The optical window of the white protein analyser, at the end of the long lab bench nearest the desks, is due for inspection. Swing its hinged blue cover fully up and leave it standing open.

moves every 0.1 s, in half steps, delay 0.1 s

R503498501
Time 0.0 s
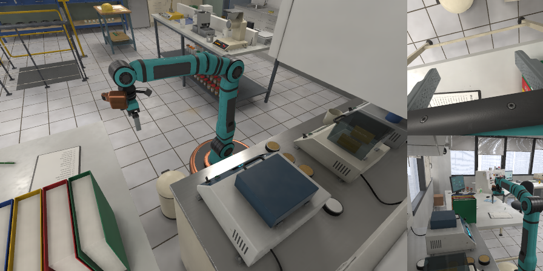C543 R424644423500600500552500415110

R514494496496500500500
R532488488488500498500
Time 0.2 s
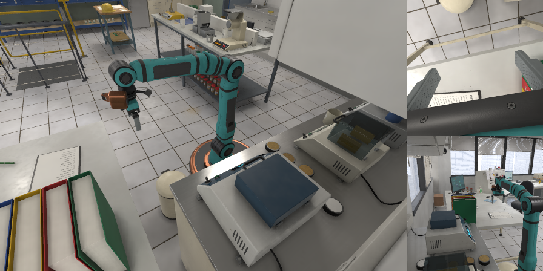C543 R424644423500600500552500415110

R563480475477500497500
R596470461466498497500
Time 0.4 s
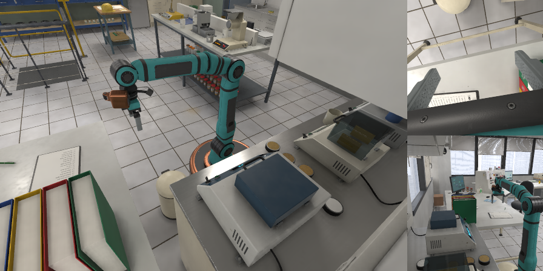C543 R427643422501600497552497415110

R621466452461498495500
R632462448460498493500
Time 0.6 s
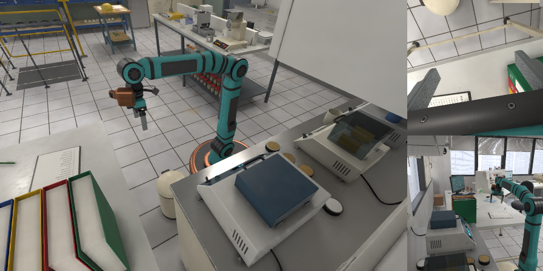C543 R435641418502599487552488416110

R637466448461498491500
R637468448463498490460
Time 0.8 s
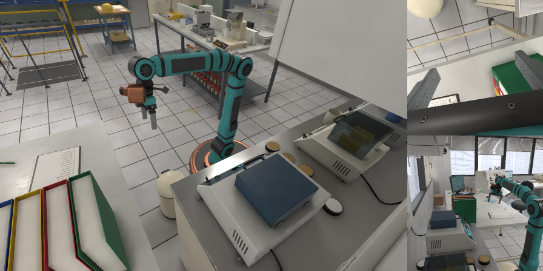C543 R446638414503597476553478418110

R637470450465498489460
R638470452468498487460
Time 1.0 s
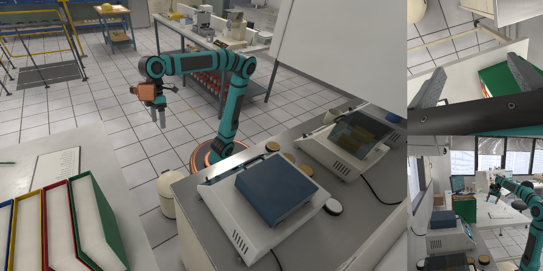C543 R458636410506594466552468421079

R639474453470498487460
R641474453474498485476
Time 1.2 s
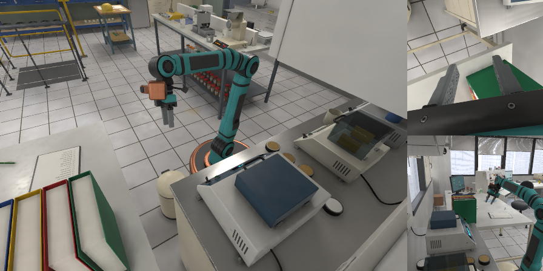C543 R469634405509590458552459425040

R641478453476496484500
R641480453478496483500
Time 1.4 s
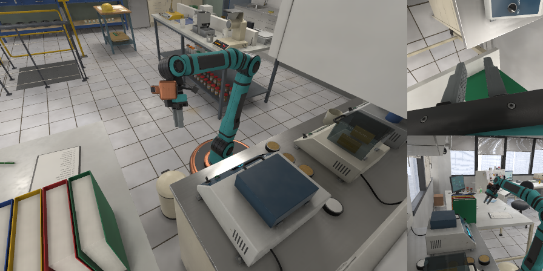C543 R481632401513586451550452428026

R639484453480496483500
R642486454482496484500
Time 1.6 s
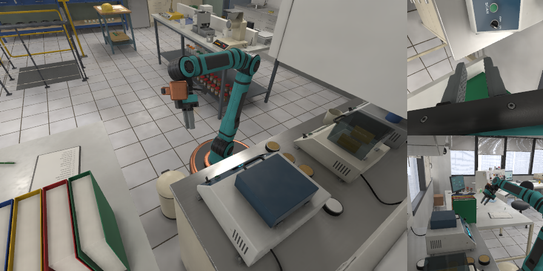C543 R492630397517583447549446432026

R641488453484496483500
R640492451488496483500
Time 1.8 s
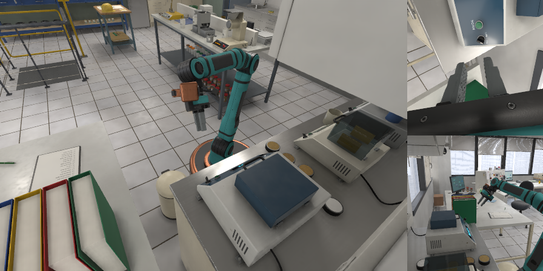C543 R504629393522579443547440435026

R637498450490496482500
R637502448493496483500
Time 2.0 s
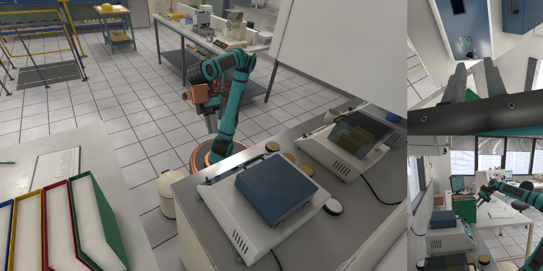C543 R515629389526576441545436437026

R628508449496496485500
R615512453500496485500
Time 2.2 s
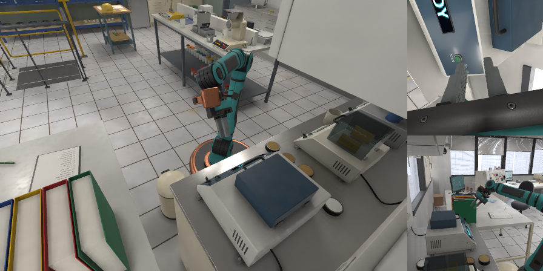C543 R527629385530574440542433439026

R592512461501498487500
R571512467502498488500
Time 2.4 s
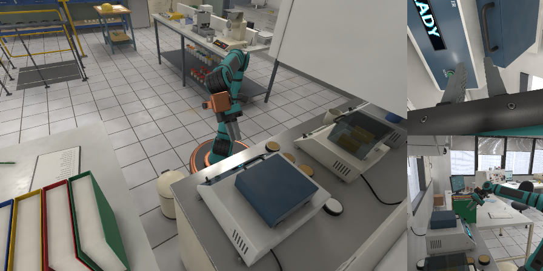C543 R536630381533573440540432439026

R545508478
R526504489
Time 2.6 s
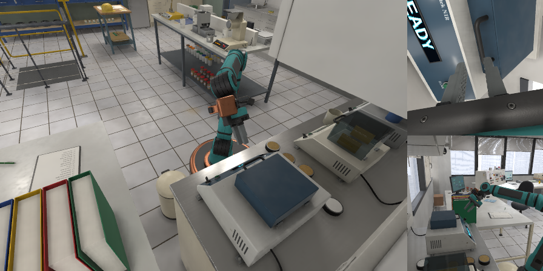C543 R542632378535572441538431439026

hold
hold
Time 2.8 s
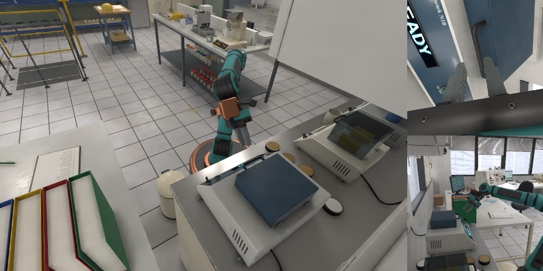C543 R543632377536572441538431439026

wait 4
R503496503
hold
hold
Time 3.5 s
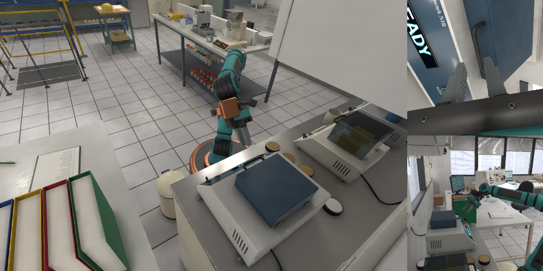C543 R544632377536572441538430439026

hold
R502500499
R507510486
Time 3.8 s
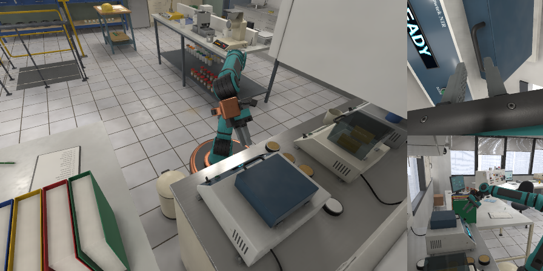C543 R544632377536572441538430439026

R514524472
R521538458
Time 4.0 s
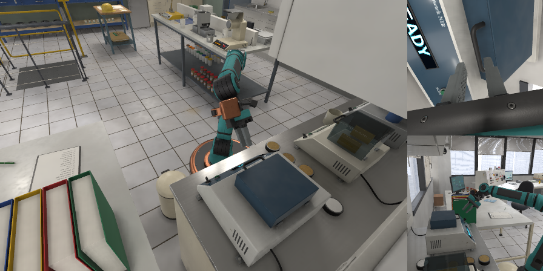C543 R544633376536572441538430439026

R526546454
R524544459
